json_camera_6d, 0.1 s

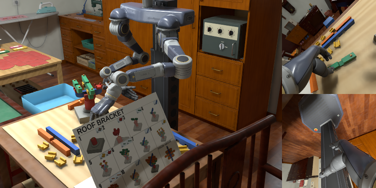R -41 -3 2124, 92 25 -30, 6 67 74, 96, tips 15 -12 123, 21 106 124, 4 106 125, -13 107 122, -28 104 102. L -189 143 1495, 3 92 40, 82 -25 51, 29, tips 15 -25 124, 24 -68 125, 7 -69 125, -10 -40 66, -21 -39 60. Base. Camera 1606, -3 -92 -40
{"right": {"position": [-0.041, -0.003, 2.124], "rotation": [-0.386, 0.700, -0.601, 0.064, 0.670, 0.739], "gripper": 0.096, "thumb": [0.015, -0.012, 0.123], "index": [0.021, 0.106, 0.124], "middle": [0.004, 0.106, 0.125], "ring": [-0.013, 0.107, 0.122], "little": [-0.028, 0.104, 0.102]}, "left": {"position": [-0.189, 0.143, 1.495], "rotation": [-0.567, -0.316, 0.761, 0.823, -0.247, 0.512], "gripper": 0.029, "thumb": [0.015, -0.025, 0.124], "index": [0.024, -0.068, 0.125], "middle": [0.007, -0.069, 0.125], "ring": [-0.010, -0.040, 0.066], "little": [-0.021, -0.039, 0.060]}, "base": [0.000, 0.000, 0.000]}

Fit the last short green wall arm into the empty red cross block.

{"right": {"position": [-0.041, -0.003, 2.124], "rotation": [-0.386, 0.700, -0.601, 0.064, 0.670, 0.739], "gripper": 0.096, "thumb": [0.015, -0.012, 0.123], "index": [0.021, 0.106, 0.124], "middle": [0.004, 0.106, 0.125], "ring": [-0.013, 0.107, 0.122], "little": [-0.028, 0.104, 0.102]}, "left": {"position": [-0.188, 0.154, 1.501], "rotation": [-0.570, -0.316, 0.759, 0.821, -0.249, 0.513], "gripper": 0.028, "thumb": [0.016, -0.025, 0.124], "index": [0.024, -0.068, 0.125], "middle": [0.006, -0.069, 0.125], "ring": [-0.010, -0.040, 0.066], "little": [-0.021, -0.039, 0.060]}, "base": [0.000, 0.000, 0.000]}
